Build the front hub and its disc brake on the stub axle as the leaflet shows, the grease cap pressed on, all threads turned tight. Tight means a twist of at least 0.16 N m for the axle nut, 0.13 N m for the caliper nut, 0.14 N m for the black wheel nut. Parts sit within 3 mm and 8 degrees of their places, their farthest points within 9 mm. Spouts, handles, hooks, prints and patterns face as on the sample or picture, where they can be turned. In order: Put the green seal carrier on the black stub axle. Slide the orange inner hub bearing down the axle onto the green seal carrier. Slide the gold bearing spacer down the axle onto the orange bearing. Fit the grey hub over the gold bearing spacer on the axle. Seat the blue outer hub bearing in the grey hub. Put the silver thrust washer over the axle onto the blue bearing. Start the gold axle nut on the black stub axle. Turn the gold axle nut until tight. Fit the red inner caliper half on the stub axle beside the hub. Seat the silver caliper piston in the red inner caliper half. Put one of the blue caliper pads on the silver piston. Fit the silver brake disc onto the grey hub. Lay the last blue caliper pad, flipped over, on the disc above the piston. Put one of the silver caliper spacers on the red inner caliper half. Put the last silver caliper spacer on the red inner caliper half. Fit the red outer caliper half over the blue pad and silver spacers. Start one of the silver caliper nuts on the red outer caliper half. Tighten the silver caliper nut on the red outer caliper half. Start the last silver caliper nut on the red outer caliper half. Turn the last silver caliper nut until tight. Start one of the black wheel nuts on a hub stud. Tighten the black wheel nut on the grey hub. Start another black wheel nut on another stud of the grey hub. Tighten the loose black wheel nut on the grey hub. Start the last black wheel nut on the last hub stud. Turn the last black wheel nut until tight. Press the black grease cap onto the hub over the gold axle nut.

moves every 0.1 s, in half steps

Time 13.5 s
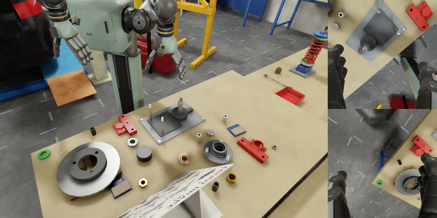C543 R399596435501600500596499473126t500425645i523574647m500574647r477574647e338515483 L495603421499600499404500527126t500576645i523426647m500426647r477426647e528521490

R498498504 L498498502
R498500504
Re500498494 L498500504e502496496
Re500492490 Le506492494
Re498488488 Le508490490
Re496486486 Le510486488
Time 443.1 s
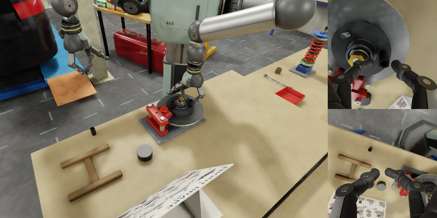C543 R417600415500600500553500585008t500486645i523602629m500512647r477602630e381520479 L526643424500600500587500451030t500525645i523397629m500477647r477398629e585540395

L502504502
hold
Lt500498500m500501500
Lt500495500m500504500
Lm500504500
Lt500495500m500504500
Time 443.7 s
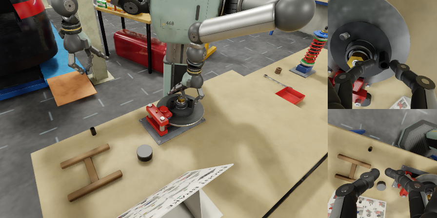C543 R417600415500600500553500585008t500486645i523602629m500512647r477602630e381520479 L526644424500600500587500451023t500522645i523397629m500481646r477398629e585540395

Lt500495500m500504500
Lt500499500m500501500
Lt500496498i500502502m500505498r500502502
Lt500492497i500506505m500511496r500505504
Lt500488495i500506505m500516493r500506505
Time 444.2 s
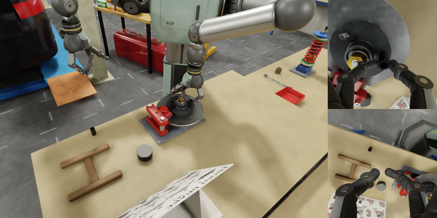C543 R417600415500600500553500585008t500486645i523602629m500512647r477602630e381520479 L526644424500600500587500451015t500519645i523399631m500486645r477399631e584540395

Li500506505r500506505
Lt500487495i500506505m500515493r500506505
Li500507505m500515494r500507505
Li500507505r500507505
Li500507504r500507504
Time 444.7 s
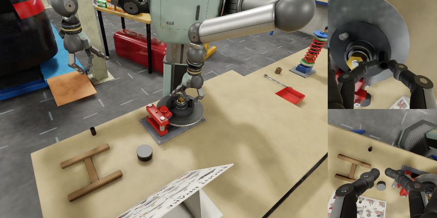C543 R417600415500600500553500585008t500486645i523602629m500512647r477602630e381520479 L526644424500600500587500451014t500519644i523409638m500487645r477409638e584540395

Li500507504r500507504
L502498502500508500500i500506503r500507504
L502498502500546500500i500506503r500507504
L502498502500586500500e498486502
L502498502500606500500i500505502
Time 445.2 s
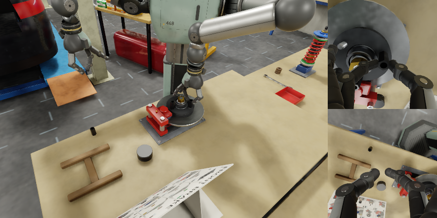C543 R417600415500600500553500585008t500486645i523602629m500512647r477602630e381520479 L526644424499600500567500425014t500519644i523418643m500487645r477419644e584539396

L502498502500612498500
L502498502500610498500
L502498502500612500500e494484504
L500498500500610500500
L500498500500612500500
